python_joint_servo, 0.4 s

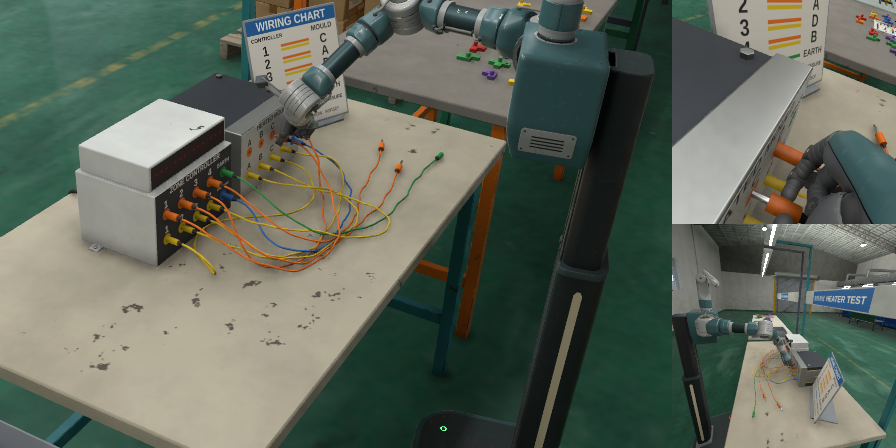R joints 91 23 -125 78 -116 86 -10, 629 -209 952, 37 -9 -93, -16 -99 3, 3, tips 16 34 106, 18 59 108, 6 45 63, -10 43 56, -22 42 51. Torso joints 807. Base. Camera 107 1688 1948, 16 -83 -53, -97 -24 7
arm.servo_j([1.585, 0.403, -2.186, 1.365, -2.017, 1.506, -0.171])
arm.gripper.move(0.003)
arm.move_thumb(0.016, 0.034, 0.106)
arm.move_index(0.018, 0.059, 0.108)
arm.move_middle(0.006, 0.045, 0.063)
arm.move_ring(-0.010, 0.043, 0.056)
arm.move_little(-0.022, 0.042, 0.051)
torso.move(0.807)
base.move(0.000, 0.000, 0.000)

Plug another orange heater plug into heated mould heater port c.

arm.servo_j([1.564, 0.358, -2.175, 1.251, -2.006, 1.481, -0.238])
arm.gripper.move(0.000)
arm.move_thumb(0.020, 0.057, 0.092)
arm.move_index(0.023, 0.035, 0.091)
arm.move_middle(0.006, 0.045, 0.062)
arm.move_ring(-0.011, 0.043, 0.056)
arm.move_little(-0.021, 0.041, 0.051)
base.move(0.000, 0.000, -0.001)
